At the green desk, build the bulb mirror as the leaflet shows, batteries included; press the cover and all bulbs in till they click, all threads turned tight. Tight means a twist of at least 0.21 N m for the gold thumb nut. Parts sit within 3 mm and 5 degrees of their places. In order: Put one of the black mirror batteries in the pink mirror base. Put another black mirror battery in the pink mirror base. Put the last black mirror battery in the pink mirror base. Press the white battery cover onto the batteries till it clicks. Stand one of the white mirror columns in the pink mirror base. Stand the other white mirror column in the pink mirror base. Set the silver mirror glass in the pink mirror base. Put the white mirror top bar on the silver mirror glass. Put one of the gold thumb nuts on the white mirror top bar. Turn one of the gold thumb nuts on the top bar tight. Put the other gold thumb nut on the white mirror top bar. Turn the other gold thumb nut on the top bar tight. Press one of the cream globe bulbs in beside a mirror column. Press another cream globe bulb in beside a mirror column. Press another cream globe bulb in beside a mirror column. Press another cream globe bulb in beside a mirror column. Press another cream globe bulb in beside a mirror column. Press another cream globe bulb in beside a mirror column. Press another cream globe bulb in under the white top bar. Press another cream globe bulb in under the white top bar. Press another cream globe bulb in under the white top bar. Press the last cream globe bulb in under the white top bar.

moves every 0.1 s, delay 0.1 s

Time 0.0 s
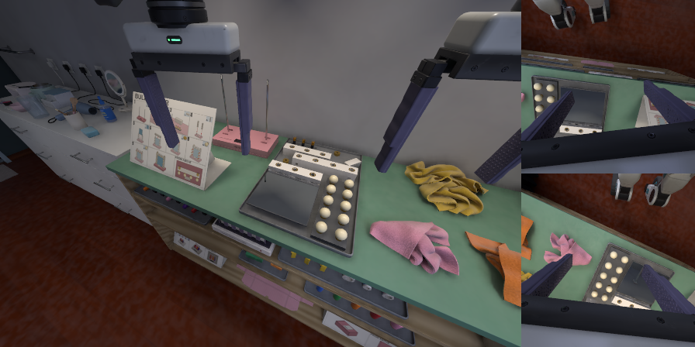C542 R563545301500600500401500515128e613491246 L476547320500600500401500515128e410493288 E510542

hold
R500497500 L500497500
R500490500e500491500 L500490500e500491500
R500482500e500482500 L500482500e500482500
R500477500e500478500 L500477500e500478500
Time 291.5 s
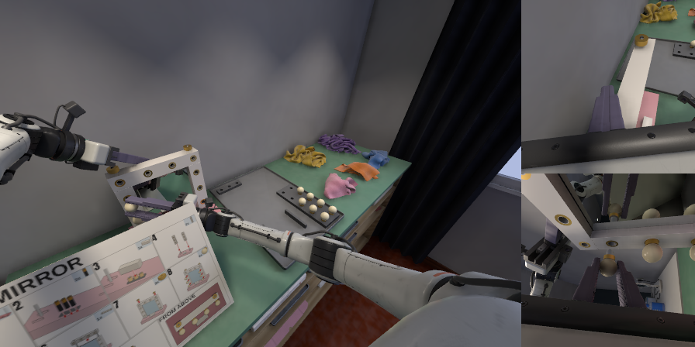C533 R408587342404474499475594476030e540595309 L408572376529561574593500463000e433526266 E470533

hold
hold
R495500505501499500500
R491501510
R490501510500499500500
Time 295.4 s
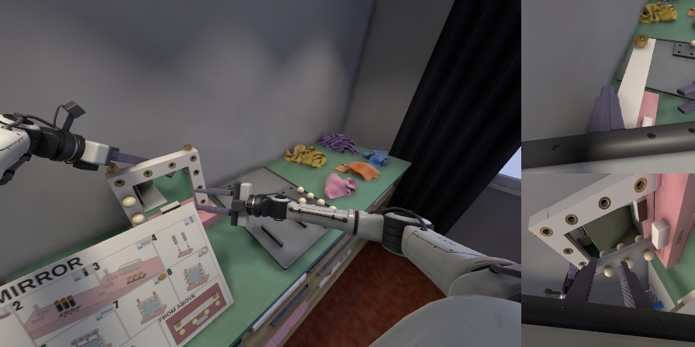C533 R456598364402507518495580441042e584579317 L408572376529561574593500463000e433526266 E470533

R551511521485505489500
R550511522485505489500
R550511521486505489500
R551512521486505489500
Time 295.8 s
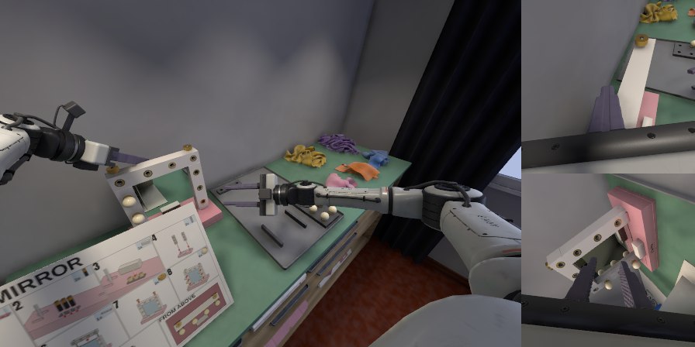C533 R475602372406525522501568427042e597560318 L408572376529561574593500463000e433526266 E470533

R552513522485505489500
R551513521485505489500
R550514521485505489500
R550515520485506489500e504481499
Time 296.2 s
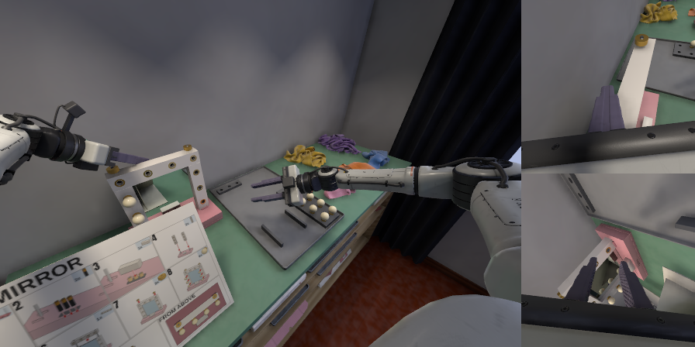C533 R500608383414547521504547412042e603548316 L408572376529561574593500463000e433526266 E470533

R551515520485506489500e501485501
R551516519485505489500e497489504
R550517518485505488500
R549517517485506488500
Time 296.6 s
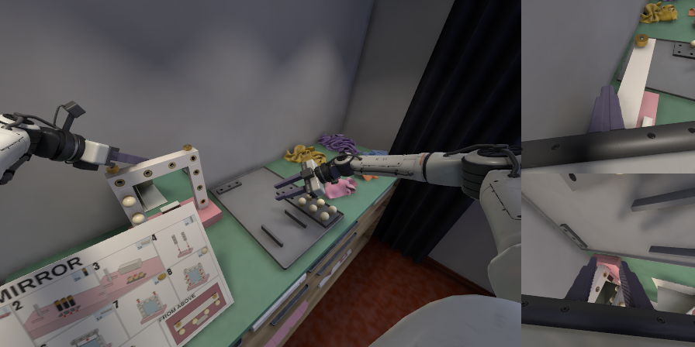C533 R520614390424563516503528404042e602542317 L408572376529561574593500463000e433526266 E470533

R550518516485506488500
R550520515486505488500
R548521513487505489500
R538518509489505491500
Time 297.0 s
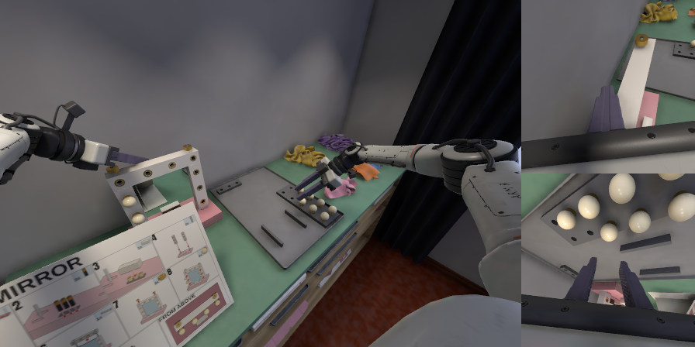C533 R544623397438578506497505400042e594543322 L408572376529561574593500463000e433526266 E470533

R526513506492503493500
R513507503496501496500
hold
R500501500
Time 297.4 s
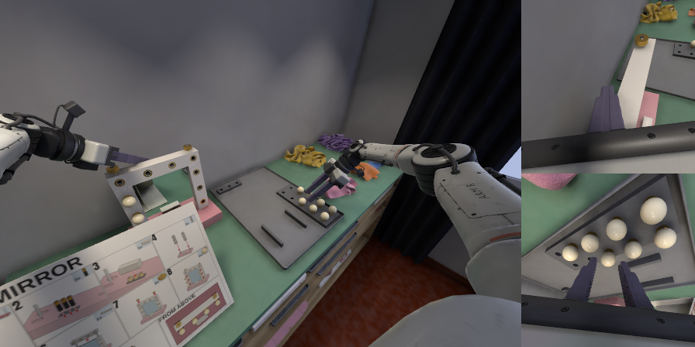C533 R549625398442581503495500400042e588546325 L408572376529561574593500463000e433526266 E470533

hold
R499501500
R495507501500501499500
R491513501
R489515501
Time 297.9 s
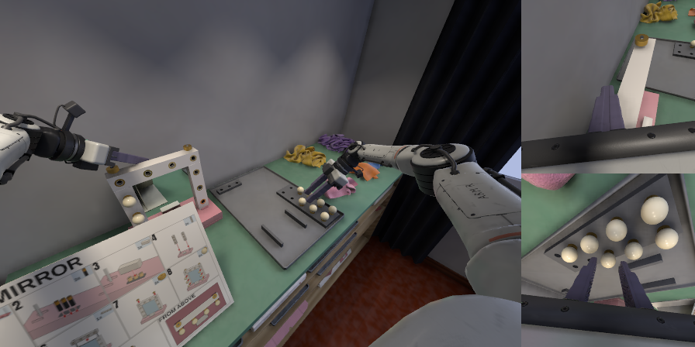C533 R547629398443582503494500400042e587547325 L408572376529561574593500463000e433526266 E470533

R490514501
R490513501
R492512501
R495507501
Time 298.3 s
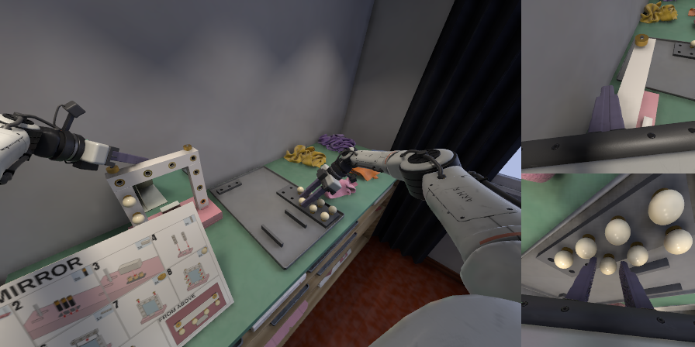C533 R543634398443582503494500400042e584551326 L408572376529561574593500463000e433526266 E470533

hold
R500500500
R500500500500500500460
R500500500500500500460
R500500500500500500460
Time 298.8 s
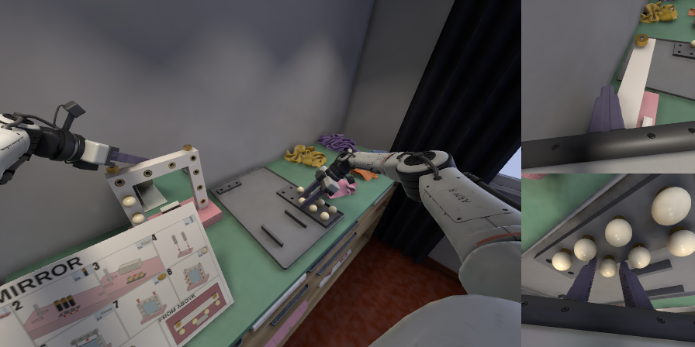C533 R543634398443582503494500400031e584551326 L408572376529561574593500463000e433526266 E470533

R500500500500500500465
hold
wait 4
R499489500501499499500
R496477499502498499500
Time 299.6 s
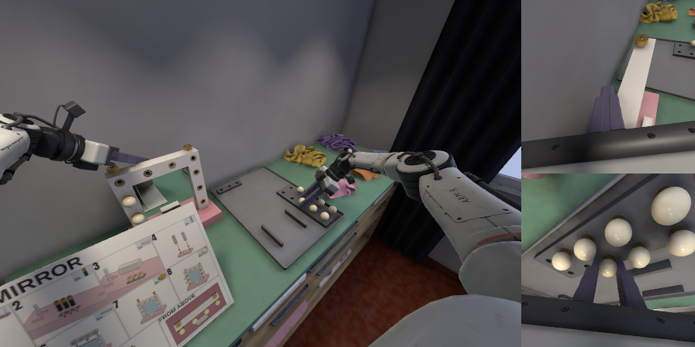C533 R543631398443582504495501400030e585549326 L408572376529561574593500463000e433526266 E470533

R489474497506493498500
R481477495509488498500
R476479494511486498500
R473481495512486499500
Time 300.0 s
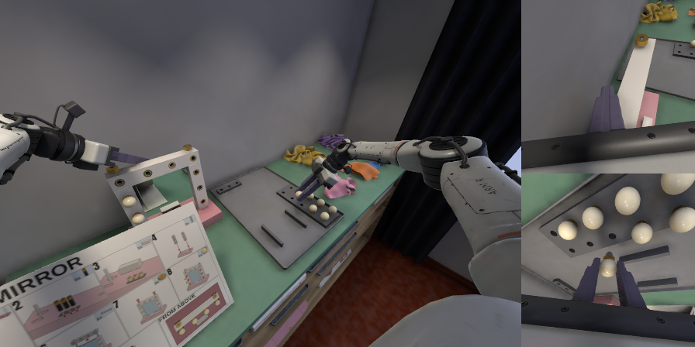C533 R536622396445583505510513401030e590541324 L408572376529561574593500463000e433526266 E470533

R471484495513486501500
R470486495513486502500
R469488494513486502500
R469490494513487502500
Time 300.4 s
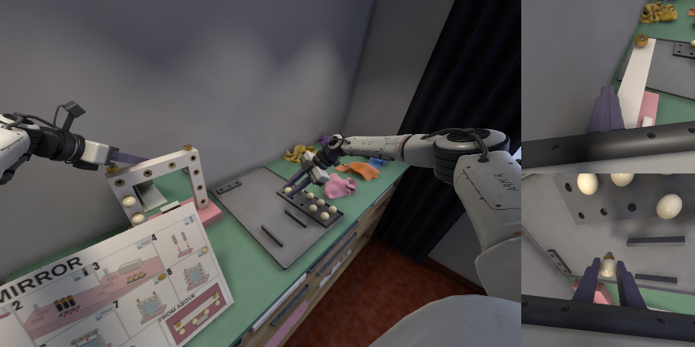C533 R523616394442581510530532410030e593538323 L408572376529561574593500463000e433526266 E470533

R469492495513488503500
R468494495514487504500
R468496493514487504500
R468497493514488503500
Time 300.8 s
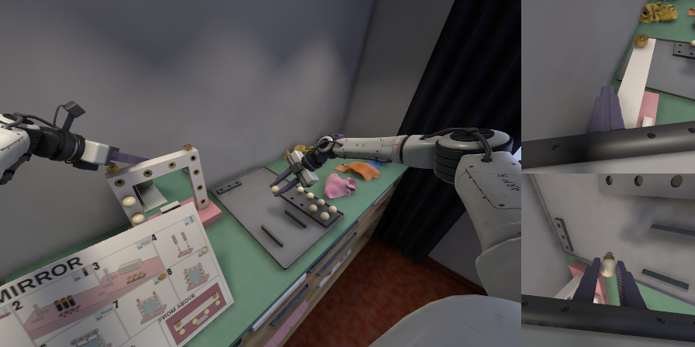C533 R509613391436575514544551426030e593539323 L408572376529561574593500463000e433526266 E470533

R468497494514488503500
R468498493514488504500
R468499493515489504500
R468501493515489503500
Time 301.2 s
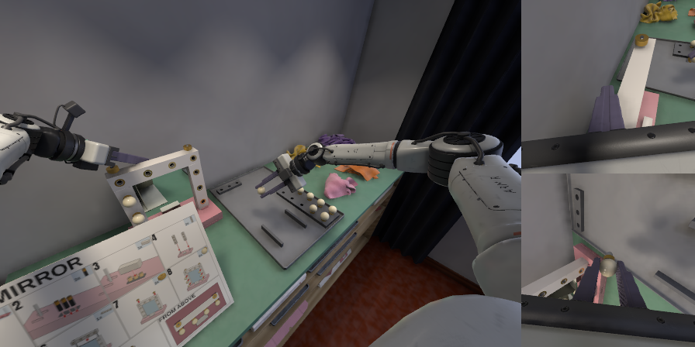C533 R495612388429568518552568448030e591541324 L408572376529561574593500463000e433526266 E470533

R468502493515489503500
R469502493515489503500
R469503493515489503500
R469504493515490503500
